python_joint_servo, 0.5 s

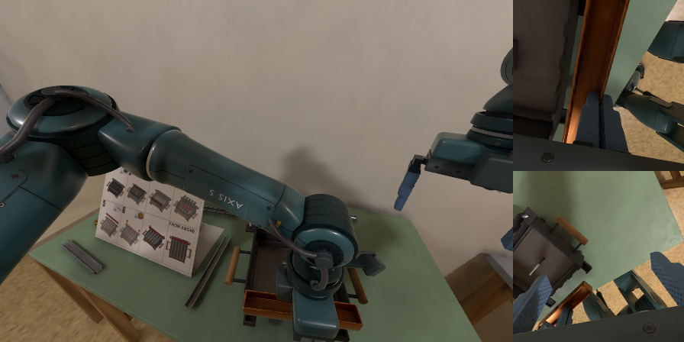R joints 125 74 -86 122 -59 115 -80, 299 -309 319, 0 0 -100, -69 -72 0, 110. L joints 114 -4 -100 112 -71 71 10, 253 -87 151, 0 -1 -100, -98 18 0, 2. Torso joints 352. Base. Camera 120 -5 508, 88 -5 -48, -5 -100 0
right.servo_j([2.184, 1.285, -1.497, 2.137, -1.036, 2.015, -1.400])
right.gripper.move(0.110)
left.servo_j([1.994, -0.062, -1.748, 1.949, -1.236, 1.234, 0.169])
left.gripper.move(0.002)
torso.move(0.352)
base.move(0.000, 0.000, 0.000)

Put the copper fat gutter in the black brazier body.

left.servo_j([1.893, -0.104, -1.872, 1.886, -1.340, 1.164, 0.143])
left.gripper.move(0.000)
